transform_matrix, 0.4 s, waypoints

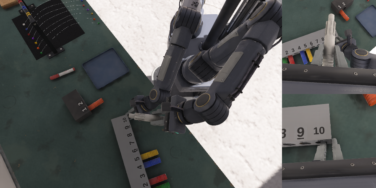R 405 378 27, 61 18 -77, 30 -96 1, 13. L 302 455 304, 59 -9 -80, -15 -99 -1, 24. Camera 360 611 987, -2 -34 -94, -100 3 1
right matrix: 0.731 0.296 0.615 0.405 0.233 -0.955 0.183 0.378 0.641 0.010 -0.767 0.027; gripper: 0.013
left matrix: 0.792 -0.154 0.591 0.302 -0.127 -0.988 -0.087 0.455 0.597 -0.006 -0.802 0.304; gripper: 0.024

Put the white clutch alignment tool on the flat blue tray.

right matrix: 0.731 0.296 0.614 0.405 0.232 -0.955 0.184 0.378 0.641 0.008 -0.767 0.027; gripper: 0.010
left matrix: 0.722 -0.432 0.540 0.387 -0.345 -0.902 -0.260 0.323 0.599 0.002 -0.801 0.305; gripper: 0.000
